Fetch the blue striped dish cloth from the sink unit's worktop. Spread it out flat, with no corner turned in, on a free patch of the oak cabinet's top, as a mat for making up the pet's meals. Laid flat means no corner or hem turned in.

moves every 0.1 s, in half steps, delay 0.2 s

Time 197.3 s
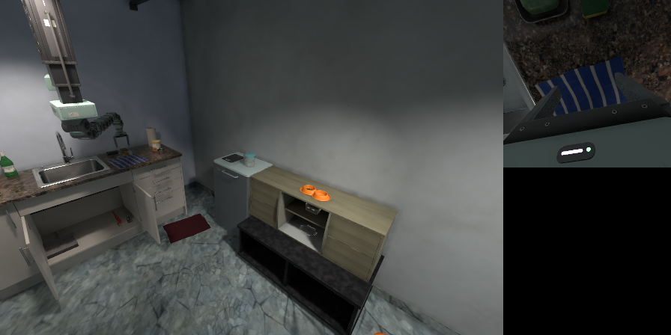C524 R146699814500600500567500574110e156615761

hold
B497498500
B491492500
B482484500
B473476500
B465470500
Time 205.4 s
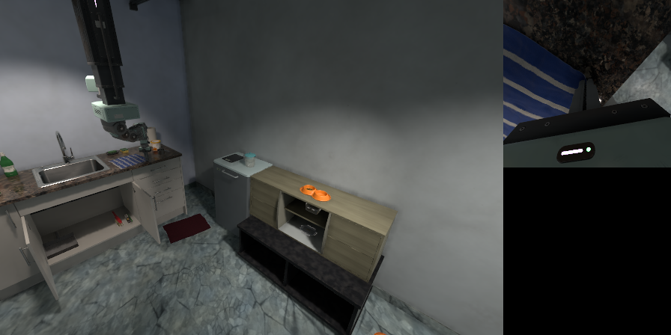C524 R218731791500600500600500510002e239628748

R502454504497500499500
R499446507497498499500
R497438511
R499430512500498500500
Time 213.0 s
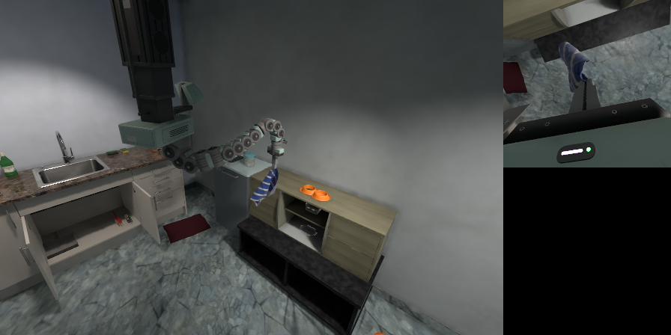C524 R550656594500600499569500427003e508589562

B525443452
B526442450
B526442450
B525444452
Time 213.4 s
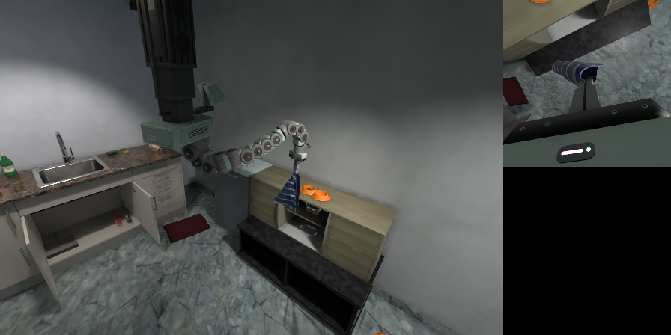C524 R582656575500600500559500419003e532589551

B523448456
B521455462
B517464469
B512474477
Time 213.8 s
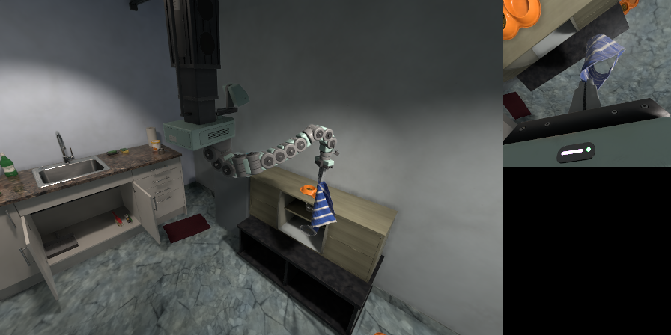C524 R616655549500600500547500412003e563589531

B507485486
B504494495
B506496497
B512491493
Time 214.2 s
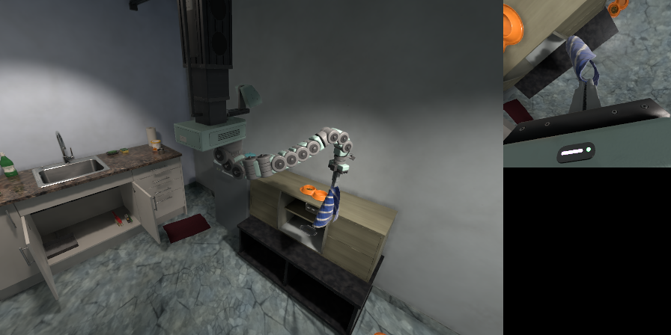C524 R629655536500600500542500409003e578589519

B520484486
B527477481
B534471477
B540466473
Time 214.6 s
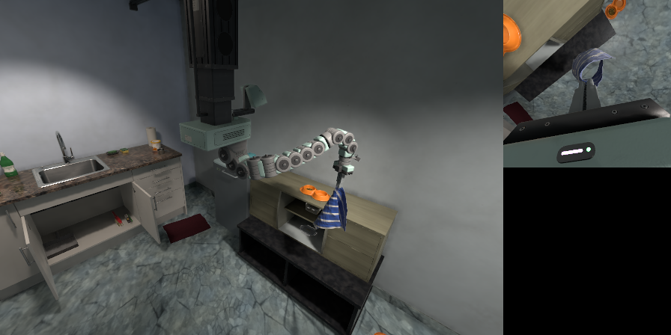C524 R637656533500600500539500408003e584589518

B544463470
B548460467
B550457465
B552456464
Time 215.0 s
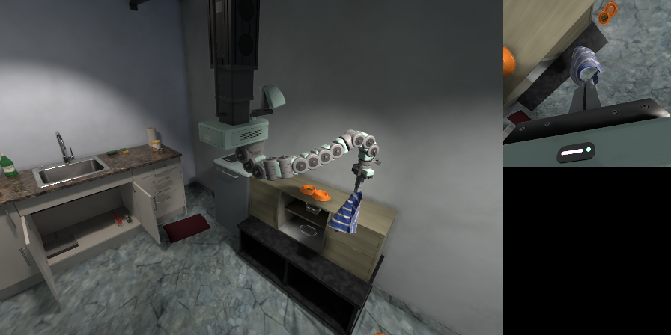C524 R665656519500600500530500405003e613589508

B552456464
B551456465
B549458466
B546461468
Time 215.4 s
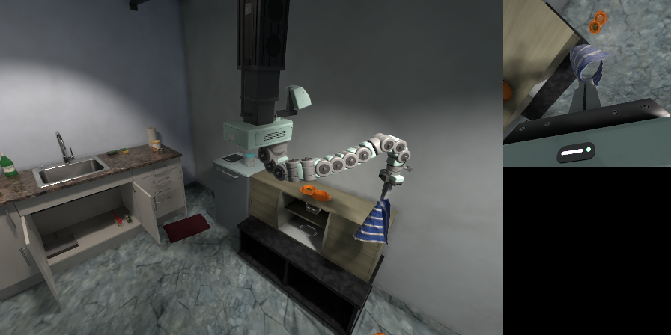C524 R691656503500600500521500402003e635589499

B542465471
B537469475
B531474479
B524479483
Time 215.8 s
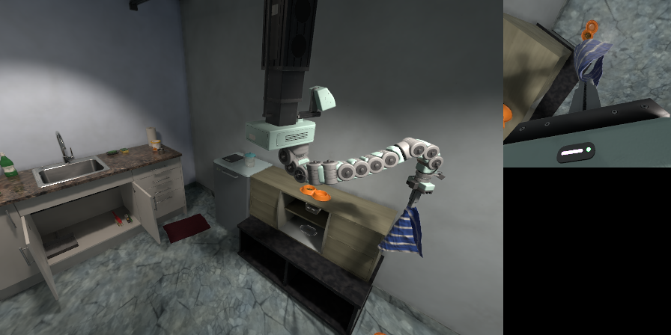C524 R715655485500600500512500401003e660589486

B513484487
B504490493
hold
hold
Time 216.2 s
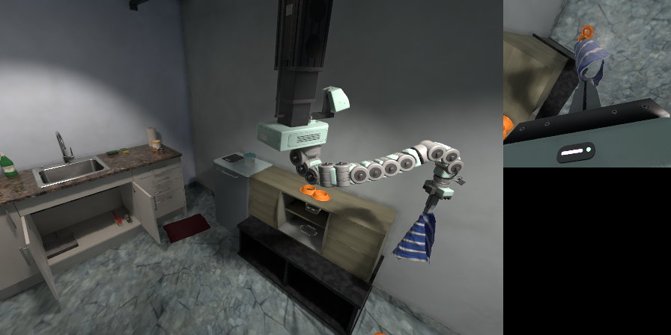C524 R726655474499600500507500400003e672589477

hold
hold
hold
hold
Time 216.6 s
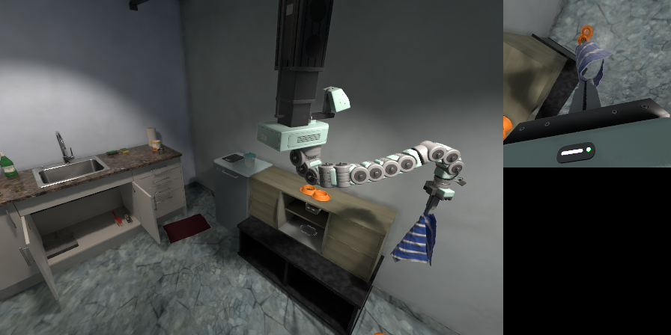C524 R725656473500600500507500400003e672589475

hold
hold
hold
hold
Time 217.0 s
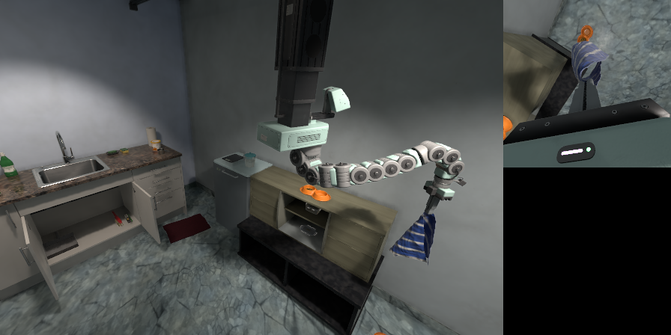C524 R726656473500600500507500400003e672589475

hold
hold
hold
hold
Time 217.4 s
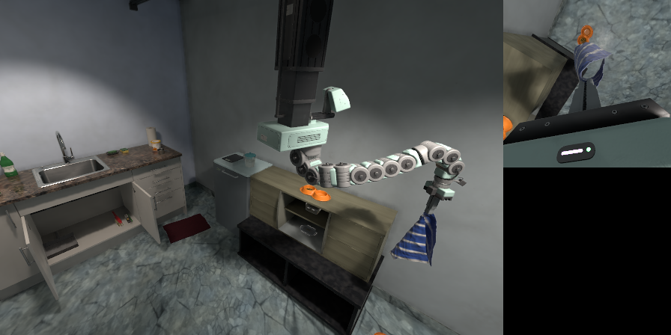C524 R726656473499600500507500400003e672589475

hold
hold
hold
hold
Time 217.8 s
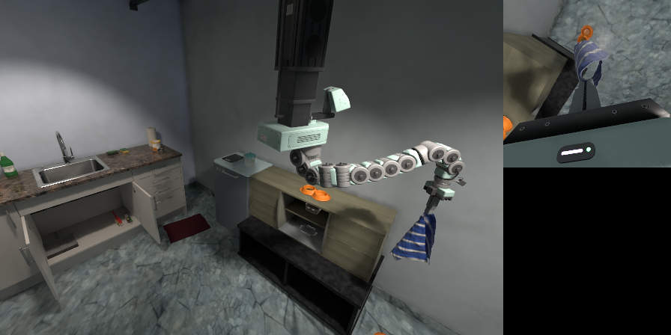C524 R726656473499600500507500400003e672589475

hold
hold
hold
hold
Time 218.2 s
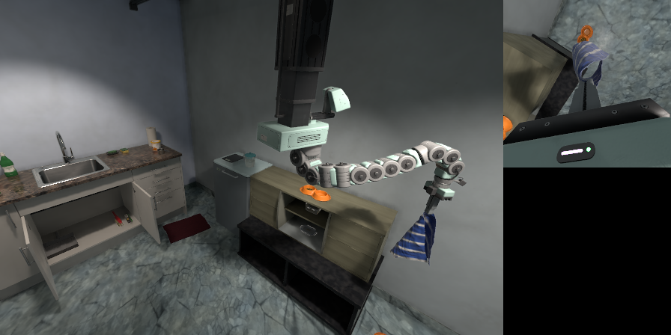C524 R726656473500600500507500400003e672589475

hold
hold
R500520504
R503544510
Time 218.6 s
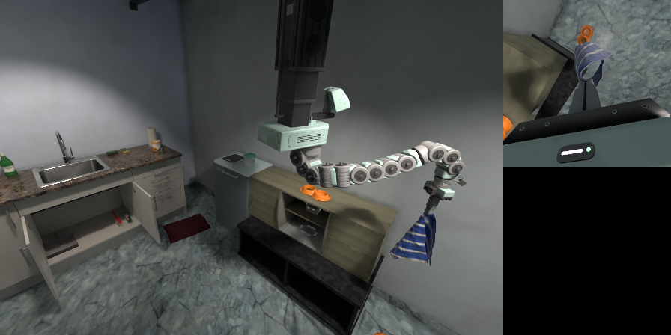C524 R726656473499600500507500400003e672589475

R504570516500502500500
R503586519
R502596526501502497500
R502600530
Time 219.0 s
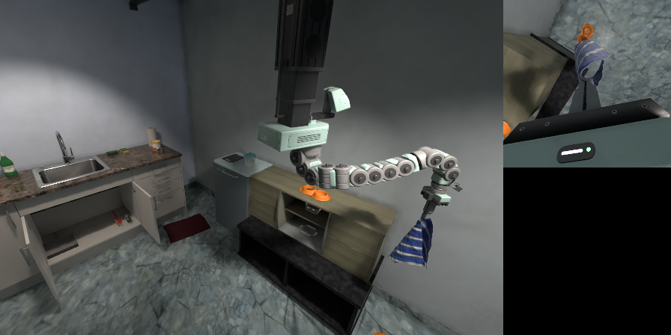C524 R726666476499600500506500400003e673594476

R497600538501502497500
R493598544
R490590550
R487580549
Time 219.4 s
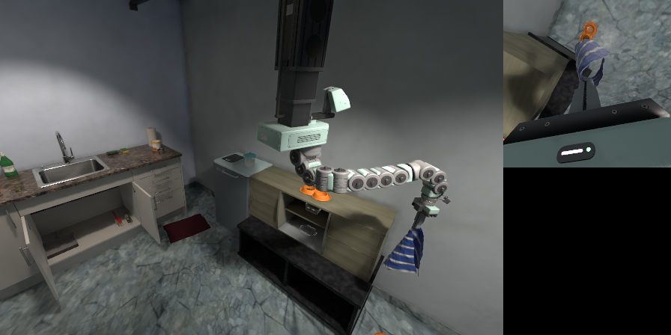C524 R726690484499600500505500400003e672610481

R487560540
R491540527
R496530522
R495528521500500500500e509474522
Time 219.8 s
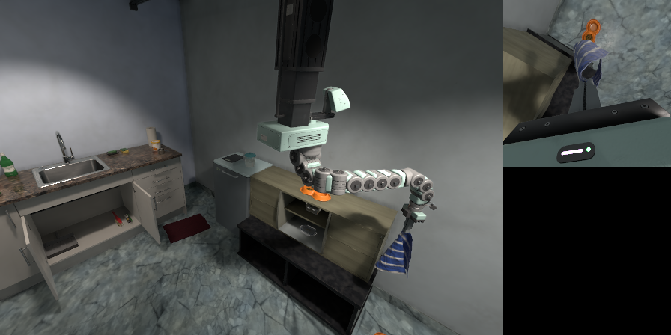C524 R723703493500600500505500400003e670616486

R492528520e515458530
R497528529e518466545
R491542554e519488560
R495540570e515500564
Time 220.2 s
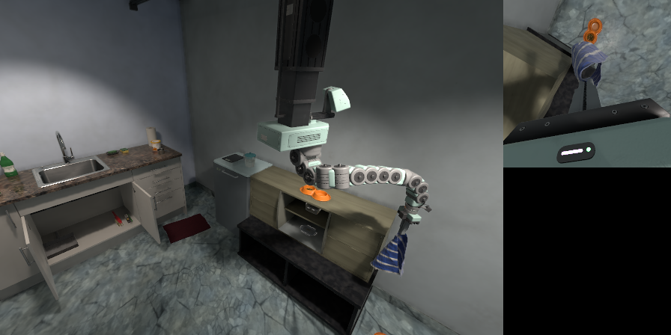C524 R722710497499600500505500400003e673611492

R496528572
R496522572
R496520572
R497520569
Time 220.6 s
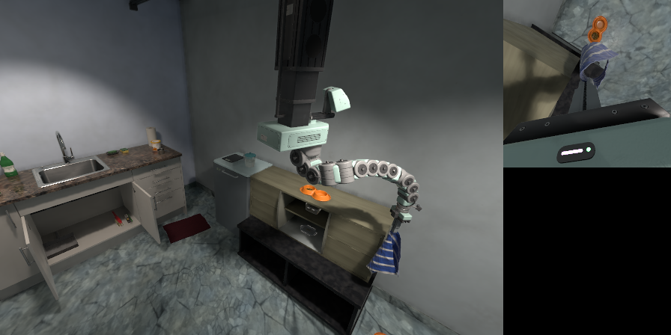C524 R721716510500600500505500400003e675612502

R495520565e509506554
R495526561
R498528557
R497536555
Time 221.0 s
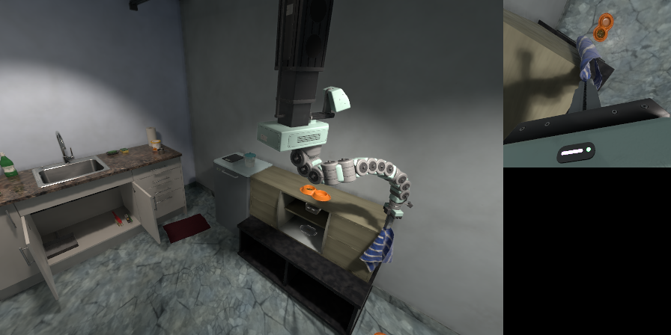C524 R720721525500600500505500400003e677614513

R499540552
R499540546
R497534538
R497522524
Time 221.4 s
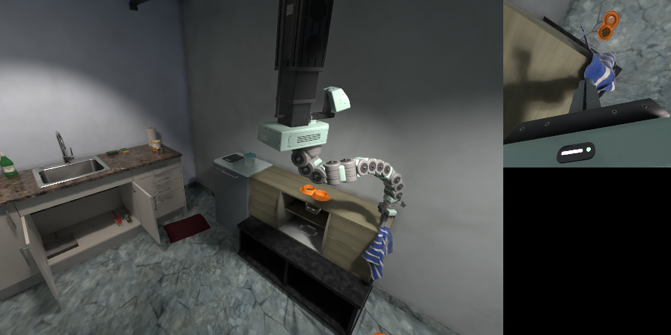C524 R719730537500600500505500400003e680620524

R501508511
hold
hold
R500500500
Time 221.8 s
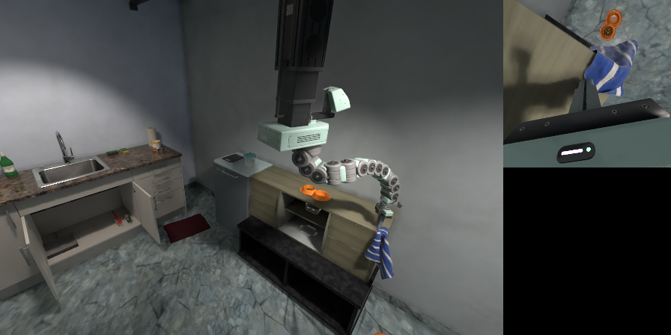C524 R719733540500600500505500400003e680622527

hold
hold
hold
hold
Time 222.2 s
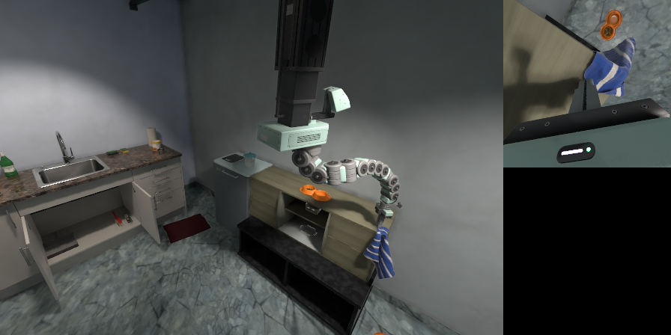C524 R719733540500600500505500400003e680622526

hold
hold
hold
hold
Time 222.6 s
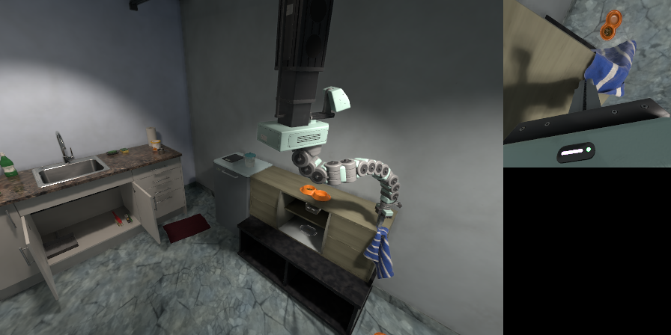C524 R719733540500600500505500400003e680622526

hold
hold
hold
hold
